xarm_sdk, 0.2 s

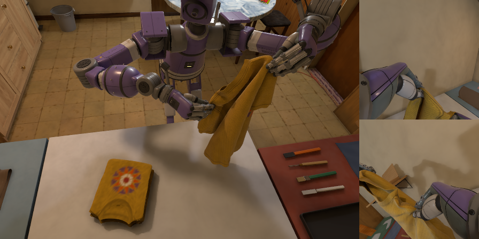R 502 -48 1158, 3 96 -27, 99 0 10, 0, tips 18 39 125, 23 51 126, 8 49 126, -12 47 122. L 546 76 1352, 11 -73 -67, -92 18 -36, 0, tips 16 -40 125, 22 -52 126, 6 -48 126, -12 -47 122. Base. Camera 948 -264 1695, -60 16 -79, 18 98 5
right.set_servo_cartesian([502.1, -47.8, 1157.6, 159.5, -73.3, 109.4])
right.set_gripper_position(0)
right.move_thumb(17.5, 38.7, 125.5)
right.move_index(23.3, 51.5, 126.0)
right.move_middle(8.0, 49.1, 126.2)
right.move_ring(-12.2, 46.8, 121.7)
left.set_servo_cartesian([546.5, 76.5, 1352.3, -152.1, -40.5, -120.3])
left.set_gripper_position(0)
left.move_thumb(16.3, -39.9, 125.5)
left.move_index(22.1, -52.3, 126.2)
left.move_middle(5.5, -48.0, 125.7)
left.move_ring(-12.3, -46.9, 121.9)
base.move(0.0, 0.0, 0.0)

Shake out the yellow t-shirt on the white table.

right.set_servo_cartesian([508.8, -64.1, 1176.7, 158.4, -69.7, 111.9])
right.move_thumb(19.4, 74.1, 108.2)
right.move_index(18.6, 30.5, 116.3)
right.move_middle(4.7, 39.4, 119.8)
right.move_ring(-12.2, 47.2, 121.7)
left.set_servo_cartesian([548.4, 82.9, 1352.3, -152.1, -40.5, -120.3])
left.move_thumb(19.5, -74.9, 107.8)
left.move_index(18.8, -31.2, 116.1)
left.move_middle(5.2, -37.2, 119.8)
left.move_ring(-12.3, -46.8, 121.9)
base.move(-0.1, 0.1, 0.0)
